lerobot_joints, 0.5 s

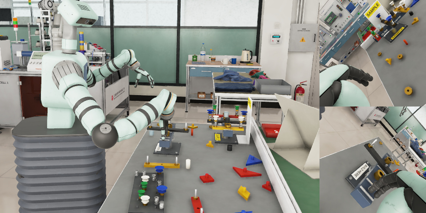R joints 30 47 -17 109 111 -99 -7, 434 -200 928, 0 1 -100, 22 97 1, 56, tips 13 5 105, 19 73 106, 5 74 105. L joints 5 64 25 123 102 -105 45, 400 411 1038, 0 0 -100, -98 17 0, 81, tips 13 10 103, 18 -89 104, 3 -90 105. Torso joints 273. Base. Camera 231 -1566 1382, 13 96 -23, 99 -13 1
{"right_j1.pos": 30.4, "right_j2.pos": 47.5, "right_j3.pos": -17.0, "right_j4.pos": 108.8, "right_j5.pos": 110.6, "right_j6.pos": -98.7, "right_j7.pos": -7.4, "right_grip.pos": 70, "right_thumb_x.pos": 12.7, "right_thumb_y.pos": 4.9, "right_thumb_z.pos": 104.6, "right_index_x.pos": 19.5, "right_index_y.pos": 73.5, "right_index_z.pos": 105.7, "right_middle_x.pos": 4.8, "right_middle_y.pos": 73.7, "right_middle_z.pos": 105.3, "left_j1.pos": 4.7, "left_j2.pos": 63.8, "left_j3.pos": 24.6, "left_j4.pos": 122.6, "left_j5.pos": 101.9, "left_j6.pos": -104.6, "left_j7.pos": 44.9, "left_grip.pos": 100, "left_thumb_x.pos": 12.7, "left_thumb_y.pos": 10.3, "left_thumb_z.pos": 103.3, "left_index_x.pos": 17.8, "left_index_y.pos": -89.0, "left_index_z.pos": 104.3, "left_middle_x.pos": 3.4, "left_middle_y.pos": -89.5, "left_middle_z.pos": 105.3, "t1.pos": 273.0, "forward.pos": 0.0, "left.pos": 0.0, "turn_left.pos": 0.0}

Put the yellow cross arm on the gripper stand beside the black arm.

{"right_j1.pos": 22.1, "right_j2.pos": 45.2, "right_j3.pos": -14.3, "right_j4.pos": 103.1, "right_j5.pos": 107.5, "right_j6.pos": -96.8, "right_j7.pos": -21.6, "right_grip.pos": 70, "right_thumb_x.pos": 12.5, "right_thumb_y.pos": 5.0, "right_thumb_z.pos": 104.6, "right_index_x.pos": 19.4, "right_index_y.pos": 72.8, "right_index_z.pos": 105.7, "right_middle_x.pos": 4.8, "right_middle_y.pos": 73.9, "right_middle_z.pos": 105.3, "left_j1.pos": 4.8, "left_j2.pos": 63.8, "left_j3.pos": 24.4, "left_j4.pos": 122.5, "left_j5.pos": 101.8, "left_j6.pos": -104.6, "left_j7.pos": 44.9, "left_grip.pos": 100, "left_thumb_x.pos": 12.7, "left_thumb_y.pos": 10.3, "left_thumb_z.pos": 103.3, "left_index_x.pos": 17.8, "left_index_y.pos": -89.0, "left_index_z.pos": 104.3, "left_middle_x.pos": 3.4, "left_middle_y.pos": -89.5, "left_middle_z.pos": 105.3, "t1.pos": 273.5, "forward.pos": -0.1, "left.pos": 0.0, "turn_left.pos": 0.0}
